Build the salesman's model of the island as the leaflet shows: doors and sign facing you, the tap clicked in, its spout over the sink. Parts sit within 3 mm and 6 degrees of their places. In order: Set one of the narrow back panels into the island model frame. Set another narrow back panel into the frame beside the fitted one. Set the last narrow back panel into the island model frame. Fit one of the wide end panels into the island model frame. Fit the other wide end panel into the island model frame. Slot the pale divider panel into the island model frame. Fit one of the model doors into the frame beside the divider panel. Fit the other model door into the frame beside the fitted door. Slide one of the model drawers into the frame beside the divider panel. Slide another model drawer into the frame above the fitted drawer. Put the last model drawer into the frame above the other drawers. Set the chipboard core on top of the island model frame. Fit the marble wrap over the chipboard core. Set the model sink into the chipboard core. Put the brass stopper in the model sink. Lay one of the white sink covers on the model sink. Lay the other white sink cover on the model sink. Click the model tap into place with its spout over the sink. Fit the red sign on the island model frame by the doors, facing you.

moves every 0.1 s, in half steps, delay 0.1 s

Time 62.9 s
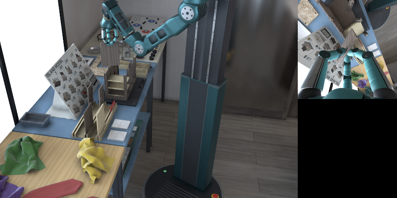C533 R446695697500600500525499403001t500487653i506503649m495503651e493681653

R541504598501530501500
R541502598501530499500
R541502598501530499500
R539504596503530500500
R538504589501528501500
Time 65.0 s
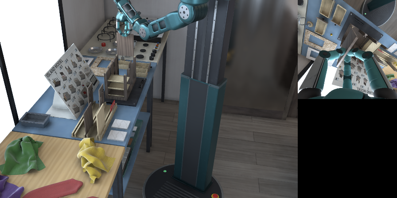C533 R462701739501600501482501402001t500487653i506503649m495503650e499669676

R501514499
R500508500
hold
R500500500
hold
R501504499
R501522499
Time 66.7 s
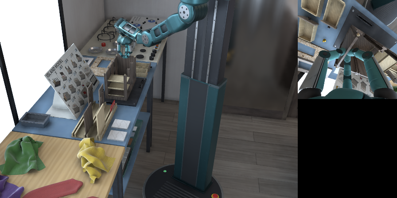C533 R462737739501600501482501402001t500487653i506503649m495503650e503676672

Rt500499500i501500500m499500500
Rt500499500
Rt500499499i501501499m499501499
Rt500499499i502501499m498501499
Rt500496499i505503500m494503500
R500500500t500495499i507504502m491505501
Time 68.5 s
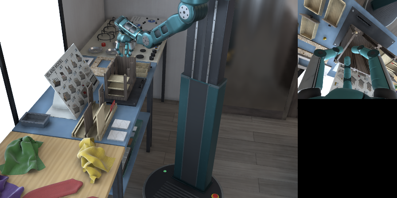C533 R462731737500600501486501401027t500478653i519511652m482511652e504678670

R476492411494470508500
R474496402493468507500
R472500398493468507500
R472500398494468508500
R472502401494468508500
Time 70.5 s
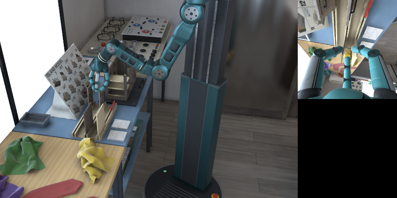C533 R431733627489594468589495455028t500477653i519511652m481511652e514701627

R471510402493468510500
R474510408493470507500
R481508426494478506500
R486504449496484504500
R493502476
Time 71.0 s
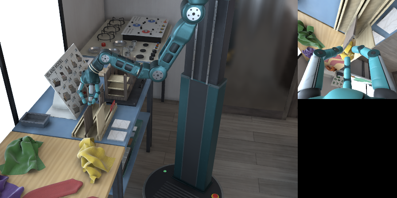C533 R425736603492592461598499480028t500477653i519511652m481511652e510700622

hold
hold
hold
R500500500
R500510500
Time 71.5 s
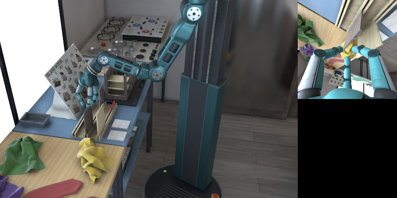C533 R424736601493591460598500482028t500477653i520511652m481511652e510700622

R500528500501500501500
R501540501
R501540501
R500528500
R500512500
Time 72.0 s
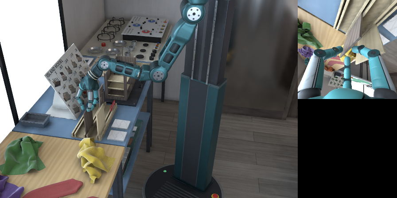C533 R424743601492591460598500482028t500477653i519511652m481511652e512700622

hold
R500500500
Rt500505500i496498500m504498500
hold
Rt500505500i496497500m504498500
Rt500505500i495497500m504497500
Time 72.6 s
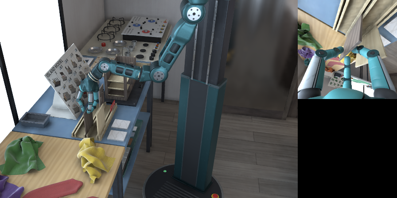C533 R424745601492591460598500482022t500481653i517510653m483510653e512700622

Rt500505500m504497500
Rt500505500i495497500m505497500
Rt500505500i495497500m505497500
Rt500500499i495497500m505497500
Rt500500499i500500499m506497499
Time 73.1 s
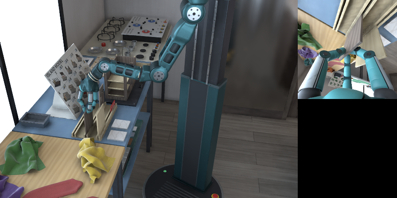C533 R424745601492591460598500482010t500487653i512507653m488507653e512700622

Rm506496499
Rt500507497i493496496m507496496
Rt500518491i480488488m517490487
Rt500527485i470483478m527484477
Rt500529482i472484477m528483475
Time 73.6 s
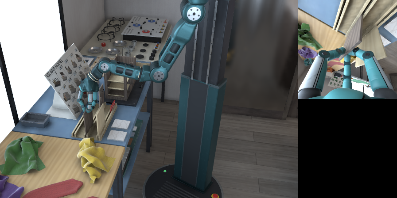C533 R424745601492591460598500482003t500486653i507504651m494504652e512700622

hold
Rt500527483i474484478m527484476
Ri472484476m526483476
Rm526483477
Rm528484475
R500488500
R500470500
R501456504500504500500
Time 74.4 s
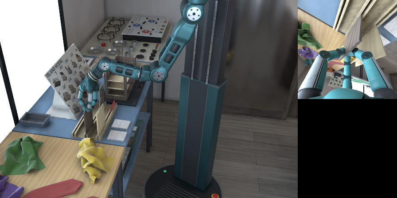C533 R424743601492591460598500481001t500487653i505503650m495503651e512700622

R506456514500510500500
R511456528500518500500
R517452543500528500500
R520446551499534499500
R520442554499538499500
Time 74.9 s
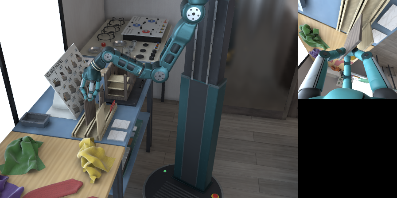C533 R427729610484591462592500462001t500487653i505503650m495503651e514701623

R520440557500538500500
R520442557501538499500
R518442555501538499500
R518440555501538499500
R520442557499538499500
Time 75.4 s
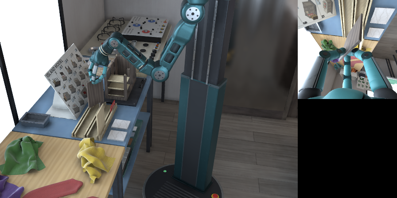C533 R432714624473591470575501434001t500487653i505503650m495503651e514701625

R521444558499538499500
R520450559501538499500
R520458562501538499500
R522466565501538499500
R524474567501538499500
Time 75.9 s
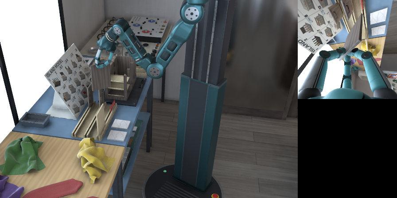C533 R437701641464591481546500411001t500487653i505503650m495503651e509699628

R524482569501538499500
R524488575501538499500
R525494576500538500500
R527498578499538499500
R527500578501538499500
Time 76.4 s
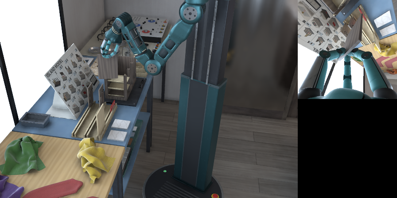C533 R444697661460591495512500401001t500487653i505503650m495503651e507697634

R525500576501538499500
R522500565501532499500
R517500548500524500500
R510500530500514500500
R504500513501506499500
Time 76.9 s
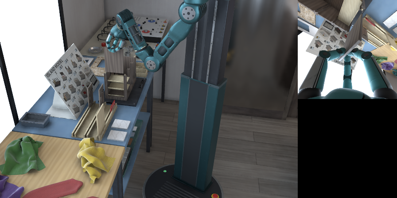C533 R449697679460592506483499402001t500487653i505503650m495503651e507696641

R501498501501502499500
R500498497
hold
hold
R500500500
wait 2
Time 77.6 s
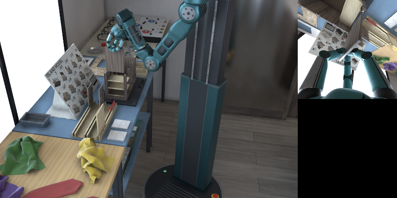C533 R449697680461592507482500402001t500487653i505503650m495503651e507695641

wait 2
R501508499
R500516497501502499500
R500520497
R500518500
R500516500
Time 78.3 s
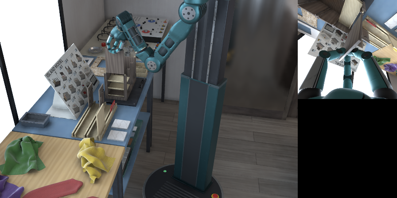C533 R449701679462592508481501402001t500487653i505503650m495503651e509697639

R500514500
R500510500
hold
hold
hold
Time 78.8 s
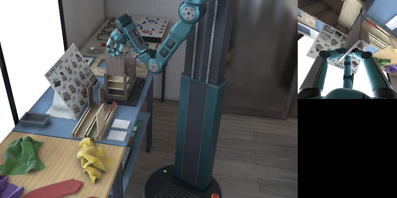C533 R449703679462592508481501402001t500487653i505503650m495503651e510698639

hold
hold
R501498499
hold
R500498500
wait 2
R501522501
R500548500
R501574499
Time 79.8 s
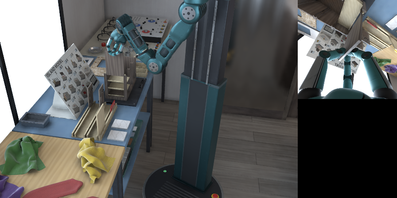C533 R449705680462592508481501402001t500487653i505503650m495503651e511698638

R501590499
R501598499
R500596500501500501500
R500580500
R501560499
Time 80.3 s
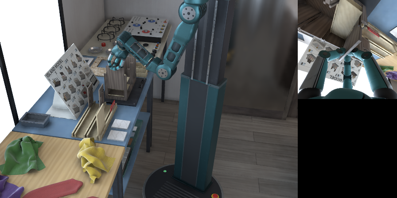C533 R449731679462592508481501402001t500487653i505503650m495503651e524704632

R501538499
R500524500t500521488i478487483m522487482
Rt500507496i492495495m508495495
Rt500499500i501500500m499500500
Rt500499500
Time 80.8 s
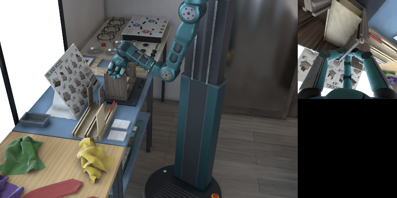C533 R449739679461592509481501402001t500486653i506503650m494503651e526705632

Rt500499500i501501500m499501500
R501500501t500499499i502501499m499501499
Rt500495499i506503500m494504499
Rt500494499i509505501m490506500
Rt500497500i509505502m490506501
Rt500501500i505503501m495503501
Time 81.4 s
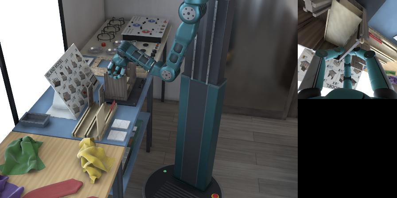C533 R449739680461592509481501402015t500480652i512507651m488507651e526705632

Ri502501501
hold
hold
hold
R500480500
R500462497500498500500t500497500i502501500m498501500
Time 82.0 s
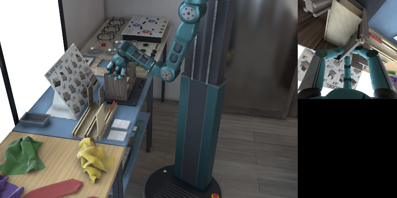C533 R449739680461592509481501402023t500481652i517510653m483510652e526705632

R499466496500494500500
R500480492500488500500i502501500
R499488479500482500500
R496492465500476500500
R495494452500468500500
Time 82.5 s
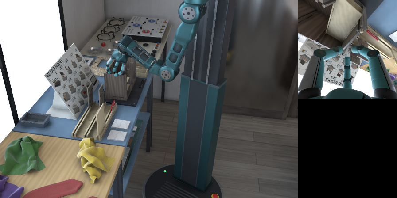C533 R449732677461592505489501401027t500478652i519511653m481511652e526705632

R495498443499464499500
R493502436499464499500
R492502435499464501500
R492504435499464501500
R492504435499464501500
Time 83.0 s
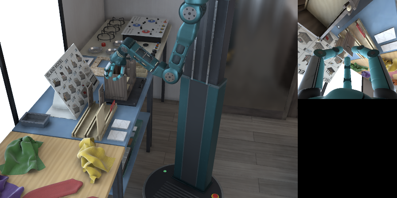C533 R447731661461592492521501402028t500478652i519511653m481511652e530706628

R492504435500464500500
R492506435500464500500
R492506435497464500500
R490504433497464500500
R490504433499464501500
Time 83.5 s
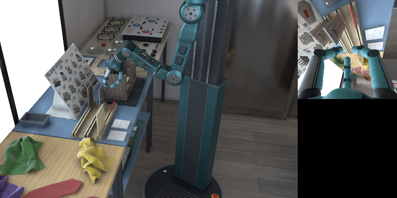C533 R445733643466592480553501415028t500478652i519511653m481511652e533707626

R492506435499464501500
R492506435500464500500
R490504433500464500500
R490504433497464500500
R490504433497464500500
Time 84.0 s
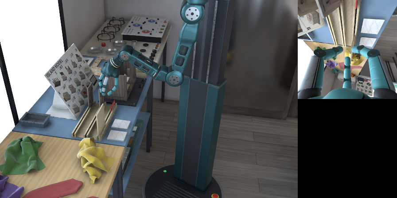C533 R443734624475592470578501438028t500478652i519511653m481511652e532707624

R490504433499464501500
R492504435499464501500
R492504438499466501500
R492504441500468500500
R493504450499474499500
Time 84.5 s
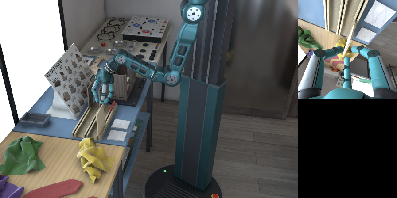C533 R441735606486591462595501468028t500478652i519511653m481511652e528706622

R494502466497482500500
R499500484
R500498497500498500500
hold
R500500500
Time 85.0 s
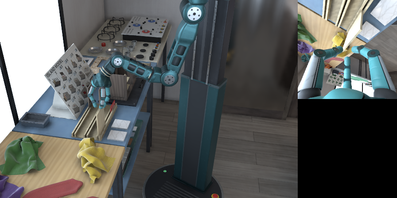C533 R440736598492591460598500481028t500478652i519511653m481511652e524705621

hold
hold
hold
R500518500
R500538500
R500542500
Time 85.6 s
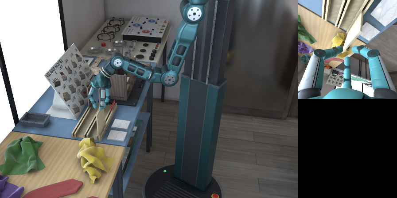C533 R440738598493591460598500481028t500478652i519511653m481511652e525705621

R500536500
R500522500
hold
hold
Rt500503500i497498500m502499500
Rt500505500i495497500m504498500
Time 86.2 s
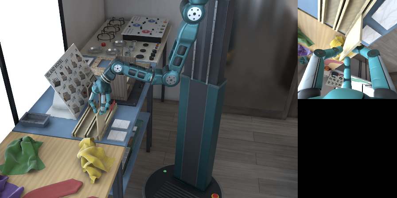C533 R440745598493591460598500481027t500478652i519511653m481511652e527706621

hold
Rt500505500i495497500m504498500
Rt500505500i495497500m504498500
Rt500505500i495497500m504498500
Rt500505500i495497500m504498500
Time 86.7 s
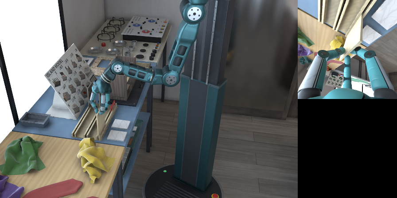C533 R440745598493591460598500481013t500485652i512507653m486508652e527706621

Rt500499500i499500499m504498500
Rt500499499i500500499m504498500
Rm505497500
Rm505497500
Rm505497500
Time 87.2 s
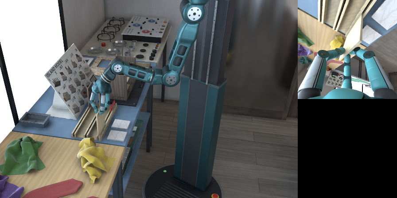C533 R440745598493591460598500481009t500485652i511506652m491505653e527706621

Rt500504498i495497497m506496496
Rt500514493i483490489m518490487
Rt500523486i473484479m527484476
Rt500526484i473484477m529483474
hold
Rt500524485
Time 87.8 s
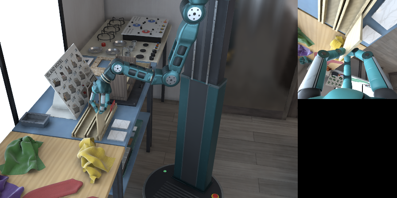C533 R440745598493591460598500481001t500487651i506503649m495503651e527706621

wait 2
R501480501
R500460503
R501456513500504500500
R504458524500512500500
R508452542500522500500
